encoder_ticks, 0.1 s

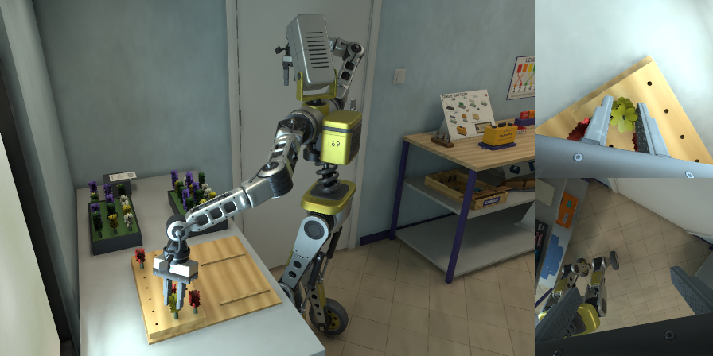R joints 10 129 18 104 -45 104 -158, 297 -358 475, 0 0 -100, 0 -100 0, 110. L joints 103 111 -121 65 81 -62 56, 139 768 88, -2 26 -97, 100 9 0, 28. Torso joints 457. Base. Camera -467 1410 839, 41 -81 -41, -89 -45 0
2161,3511,2248,3232,1540,3227,255,110,3218,3308,675,2789,2966,1341,2680,28,457,0,0,2048

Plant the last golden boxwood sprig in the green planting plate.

2161,3511,2247,3232,1540,3227,255,110,3215,3310,684,2792,2964,1336,2680,0,457,0,0,2048
